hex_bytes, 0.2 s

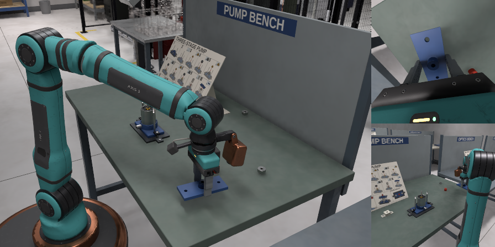R 48 629 808, 0 100 0, -37 0 93, 59. Camera 694, 0 47 88, 100 0 0

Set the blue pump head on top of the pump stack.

7F5A317468028055FC8EC
